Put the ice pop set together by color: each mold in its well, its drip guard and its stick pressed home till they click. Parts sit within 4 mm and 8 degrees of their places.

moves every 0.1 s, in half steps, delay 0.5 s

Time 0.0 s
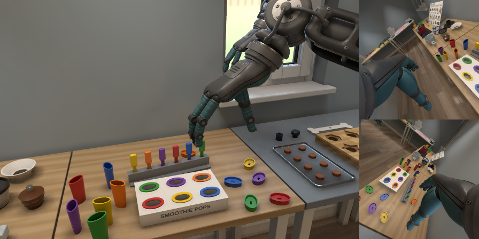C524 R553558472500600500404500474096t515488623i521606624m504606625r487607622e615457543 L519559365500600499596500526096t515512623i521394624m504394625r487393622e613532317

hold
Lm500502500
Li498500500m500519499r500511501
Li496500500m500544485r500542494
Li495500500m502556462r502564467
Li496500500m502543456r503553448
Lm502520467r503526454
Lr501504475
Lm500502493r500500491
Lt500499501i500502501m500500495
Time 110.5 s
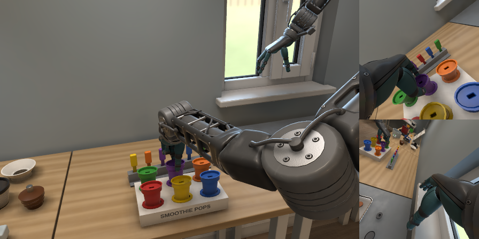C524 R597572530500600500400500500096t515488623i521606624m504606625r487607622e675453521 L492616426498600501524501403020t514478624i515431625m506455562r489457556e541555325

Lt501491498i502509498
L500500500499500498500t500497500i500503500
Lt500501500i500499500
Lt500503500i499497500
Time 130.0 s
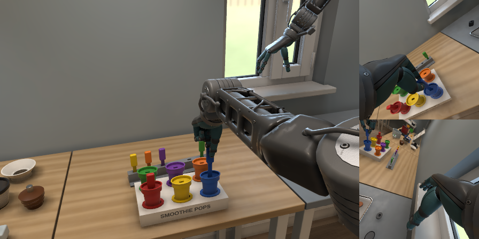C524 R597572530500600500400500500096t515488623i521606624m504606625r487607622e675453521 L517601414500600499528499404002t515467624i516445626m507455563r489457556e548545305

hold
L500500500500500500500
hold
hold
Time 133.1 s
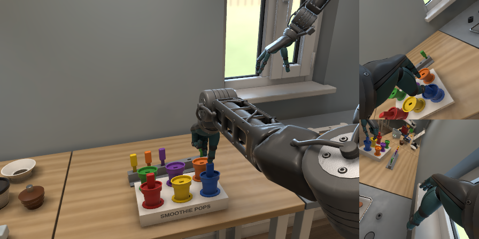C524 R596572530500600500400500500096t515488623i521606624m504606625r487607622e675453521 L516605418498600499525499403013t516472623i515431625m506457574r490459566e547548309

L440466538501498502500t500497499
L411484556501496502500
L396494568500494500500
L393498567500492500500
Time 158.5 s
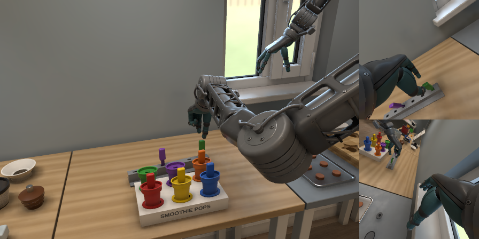C524 R597572530500600500400500500096t515488623i521606624m504606625r487607622e675453521 L515611466498600499534500406016t515475624i515431626m506456574r490459566e540563354

hold
hold
L500516500t500495500i500506500
L501530502
L501534502t500495500i500506500
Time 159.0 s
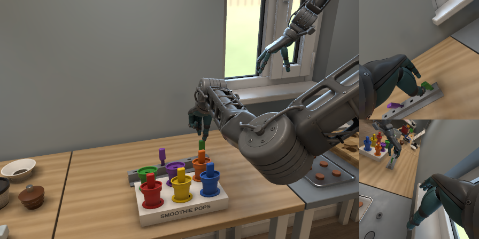C524 R597572530500600500400500500096t515488623i521606624m504606625r487607622e675453521 L515612465498600499534500406016t515475624i515431626m506456574r490459566e540563354

L500528500t500495500i500506500
L499518498t500496500i500506500
L500510500t500496500i500506500
L501504502t500495500i501507500
Lt500499500i500504500
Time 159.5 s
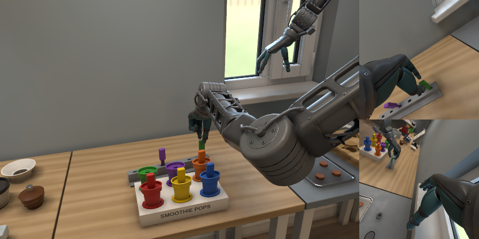C524 R597572530500600500400500500096t515488623i521606624m504606625r487607622e675453521 L515616466498600499534500406009t515471624i516437626m506456574r490459566e541564354

Lt501495499i501506498m500500499
Lt501492497i502509496m500500497r500500497
Lt501491497
L500496500t501489497i502510497m500500497r500500497
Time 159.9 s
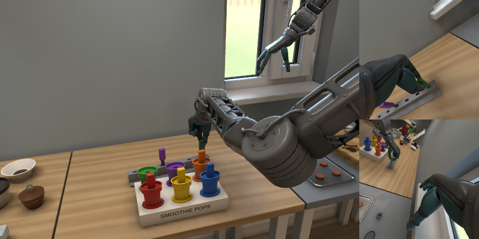C524 R597572530500600500400500500096t515488623i521606624m504606625r487607622e675453521 L515619466498600499534500406003t515467625i516442626m506456574r490459566e542565354

L500470500m500500497r500500497
L498440499i501510497m500500497
L492408494500502500500
L483392484m500500497r500499497
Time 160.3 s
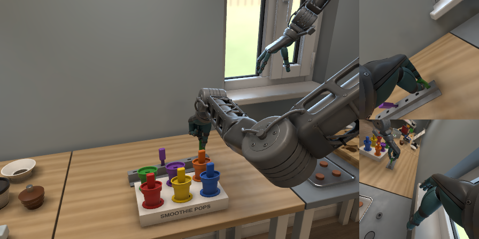C524 R597572530500600500400500500096t515488623i521606624m504606625r487607622e675453521 L515619466498600499534500406001t515466624i516444626m506456572r490459563e542565354

L459406461498504501500
L436436436498506501500e474458449
L419468418500506500500m500500497r500499498e483462436
L411488411500504500500
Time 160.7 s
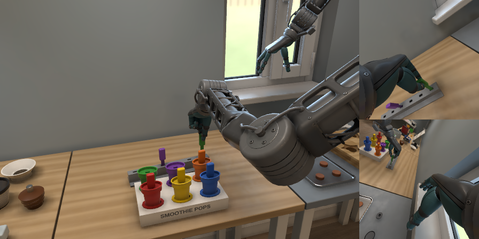C524 R597572530500600500400500500096t515488623i521606624m504606625r487607622e675453521 L515607465498600499533500406001t515466625i516444626m506456569r490459561e539562353

L411500409499504498500
L411502409499506498500
L416500414
L425500424500504500500
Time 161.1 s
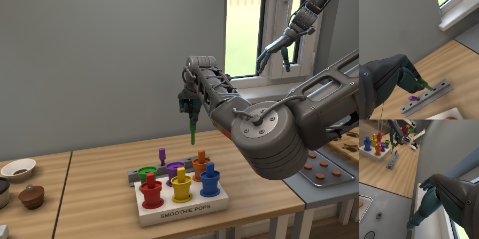C524 R597572530500600500400500500096t515488623i521606624m504606625r487607622e675453521 L502592453498600499530500405001t515466625i516444626m506456566r490458558e534554343

L436502438
L450504451
L467508467
L480508480499500502500
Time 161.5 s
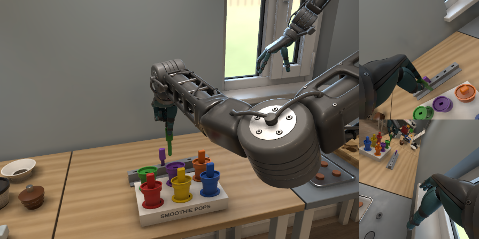C524 R597572530500600500400500500096t515488623i521606624m504606625r487607622e675453521 L483592433499600499527499404001t515466625i516444626m506456564r490458557e534549333

L492506492
hold
hold
hold
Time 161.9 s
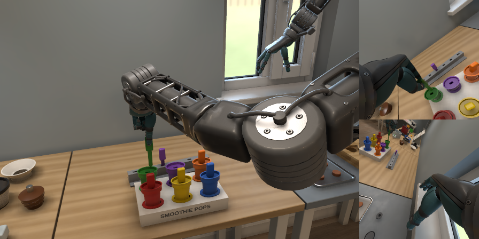C524 R597572530500600500400500500096t515488623i521606624m504606625r487607622e675453521 L472593422499600499525499403001t515466625i516444626m506456564r490458557e534547330

hold
L501504502501498498500
L501508502503496497500
L501510502
L500508500
L500512500
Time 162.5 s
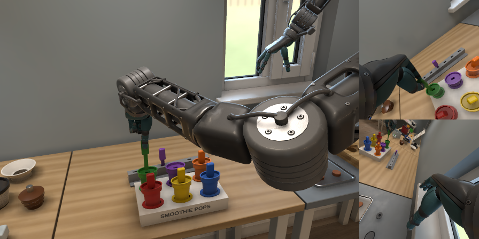C524 R597572530500600500400500500096t515488623i521606624m504606625r487607622e675453521 L471594421498600498525499403001t515466625i516444626m506456564r490458557e534548330

L500514500
L500510500
L500504500
hold
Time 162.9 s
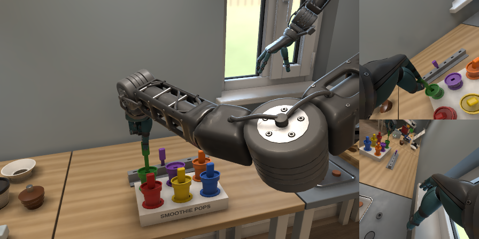C524 R597572530500600500400500500096t515488623i521606624m504606625r487607622e675453521 L471595421499600500527500404001t515466625i516444626m506456564r490458557e535548330

hold
L500520500
L500540500499498498500
L500548500
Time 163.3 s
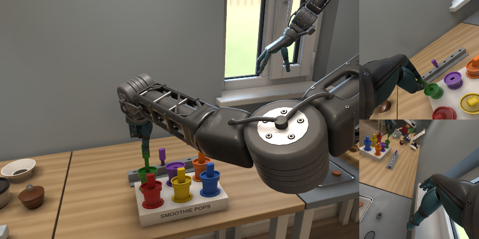C524 R597572530500600500400500500096t515488623i521606624m504606625r487607622e675453521 L471597421499600500527500404001t515466625i516444626m506456564r490458557e535549330

L500544500
L500534500
L500520500
L499510498
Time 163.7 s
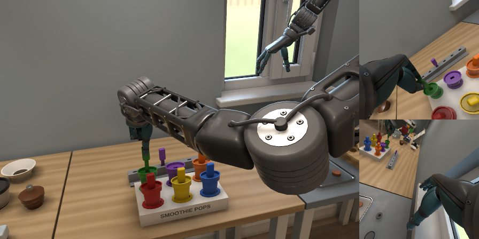C524 R597572530500600500400500500096t515488623i521606624m504606625r487607622e675453521 L471602421500600500527500404001t515466625i516444626m506456564r490458557e535551331

Lt502490498m500499499
L500500500
hold
Lt502493498i501507498
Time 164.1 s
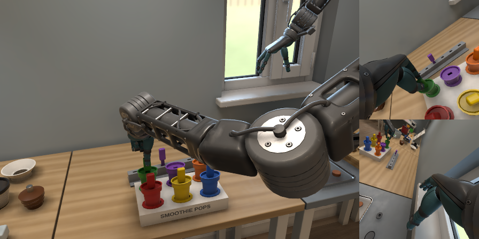C524 R597572530500600500400500500096t515488623i521606624m504606625r487607622e675453521 L471609421500600500528500404001t515466625i516444626m506456564r490458557e536553333

Lt500498499i500503499
Lt500501500i500499500
Lt500503500i500497500
Lt500505500i499495500
